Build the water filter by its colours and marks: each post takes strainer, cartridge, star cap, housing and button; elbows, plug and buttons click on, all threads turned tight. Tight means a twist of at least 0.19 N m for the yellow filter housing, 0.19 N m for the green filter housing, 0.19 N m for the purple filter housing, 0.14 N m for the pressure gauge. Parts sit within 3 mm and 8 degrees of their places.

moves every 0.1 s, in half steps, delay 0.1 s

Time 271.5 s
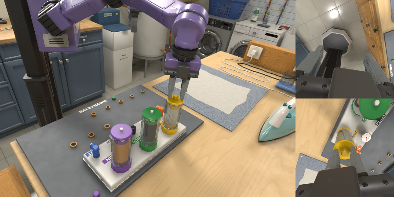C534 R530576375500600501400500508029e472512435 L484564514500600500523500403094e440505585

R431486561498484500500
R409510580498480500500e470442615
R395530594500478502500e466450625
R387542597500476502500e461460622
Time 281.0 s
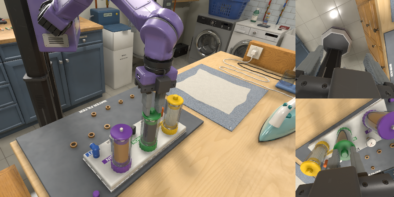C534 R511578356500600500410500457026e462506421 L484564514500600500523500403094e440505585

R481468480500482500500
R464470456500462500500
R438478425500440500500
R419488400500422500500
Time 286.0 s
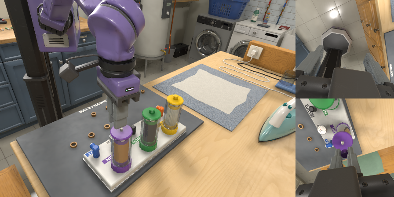C534 R491571334500600500558500419015e444505403 L484564514500600500523500403094e440505585

R502512504
hold
hold
hold
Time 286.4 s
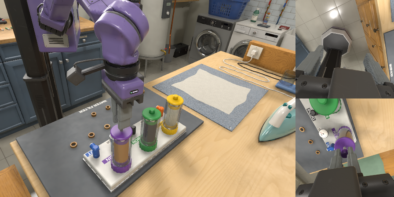C534 R492573336500600501558501419015e445505404 L484564514500600500523500403094e440505585

R500508500
R500516500e509500505
R498526500e511502505
R498528500498500500500e508502503
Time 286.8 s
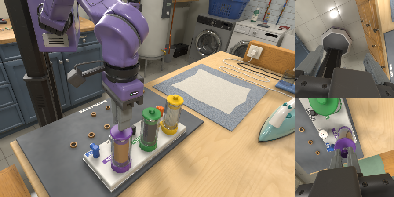C534 R492575336500600500558500419015e445505404 L484564514500600500523500403094e440505585

R500530500
R500530500
R500528500
R498530500
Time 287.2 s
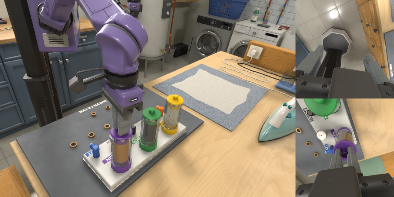C534 R492578336500600499558499419015e447506404 L484564514500600500523500403094e440505585

hold
hold
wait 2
R498518500
R498510500
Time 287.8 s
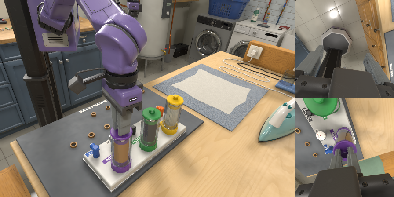C534 R492579336501600498558498419015e447506404 L484564514500600500523500403094e440505585

R498502500
R498496500
R498494500
hold
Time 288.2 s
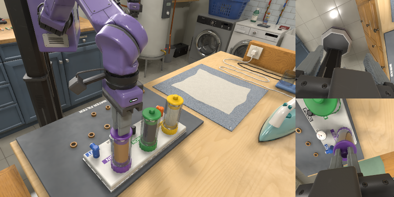C534 R492579336500600500558500419015e446506404 L484564514500600500523500403094e440505585

hold
hold
R498498502
hold
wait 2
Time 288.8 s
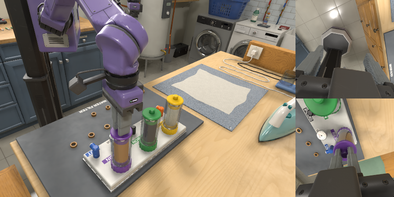C534 R492579336500600500558500419015e446505404 L484564514500600500523500403094e440505585

R498498502500500500511
R498496500
R498494500
R500496500
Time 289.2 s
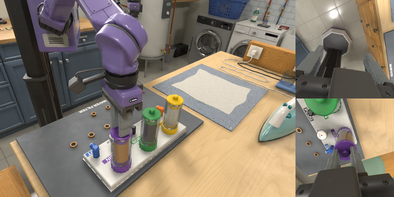C534 R491578336500600500558500419026e446505404 L484564514500600500523500403094e440505585

R502494500
R502482500
R497466506500500500540
R483450524500500500540e492462529
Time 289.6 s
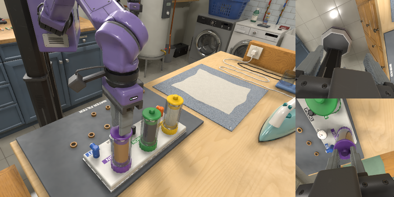C534 R492577336500600500558500419026e446505404 L484564514500600500523500403094e440505585

R466440549500500500540e494438561
R447434575500500500528e499418599
R432434597e502414625
R423436609e500420639
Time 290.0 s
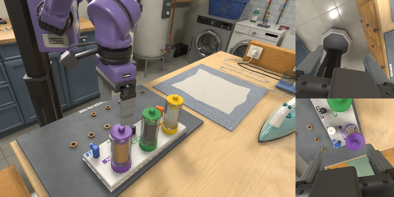C534 R486567344500600500559500419094e445497413 L484564514500600500523500403094e440505585

R421440609e498438639
R427444604e488452629
R435458591e484466609
R447480575e493480588
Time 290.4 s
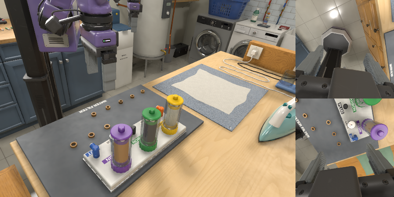C534 R474557361500600499558499419094e444485436 L484564514500600500523500403094e440505585

R461500555e504494564
R476516535e511502537
R488522518e510504517
hold
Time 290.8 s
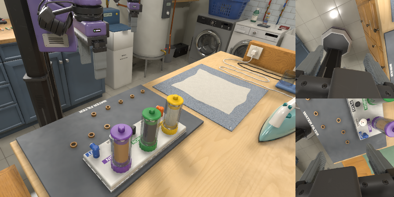C534 R468557370500600499558500419094e444482448 L484564514500600500523500403094e440505585

hold
hold
hold
hold
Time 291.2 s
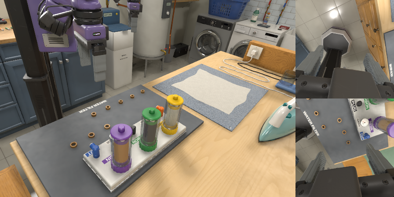C534 R467559370500600500558500419094e445483449 L484564514500600500523500403094e440505585

hold
hold
R500500500
hold
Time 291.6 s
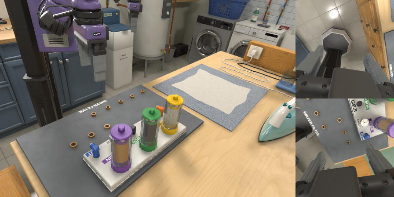C534 R467559370500600500558500419094e445483449 L484564514500600500523500403094e440505585

hold
hold
hold
hold
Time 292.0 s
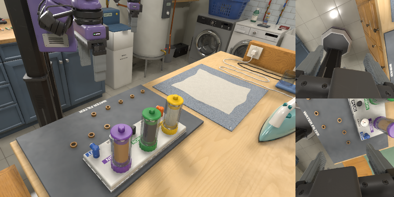C534 R467559370500600500558500419094e445483449 L484564514500600500523500403094e440505585

done
